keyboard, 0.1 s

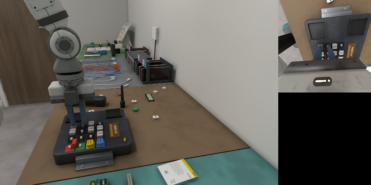R -180 283 439, 0 100 1, 98 0 21, 19. Base. Camera 339, 0 40 92, 100 0 0

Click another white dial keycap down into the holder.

> r5
